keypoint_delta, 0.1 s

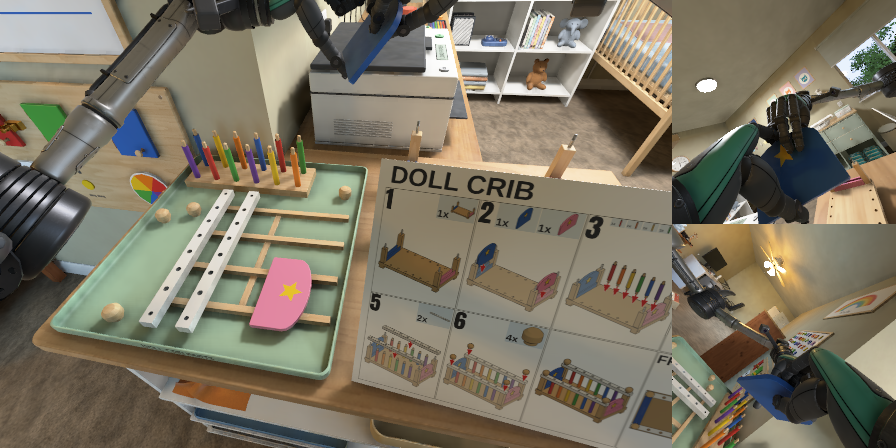R 54 98 445, -62 71 32, -76 -64 -5, 3, tips 15 35 124, 24 53 125, 7 52 124, -10 42 58, -22 41 53. L 43 117 475, 76 65 0, -65 76 -6, 96, tips 15 10 123, 23 -103 125, 6 -100 125, -10 -43 56, -22 -42 51. Base. Head 11 34. Camera 459, -3 71 71, 100 4 0

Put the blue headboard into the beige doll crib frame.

R500502501496497499503503500t501518494i498492497m499494497r500501498l500501498 L501498498500499502500499501t499501500i500499500m500499500r500500500l500500500 B500500500
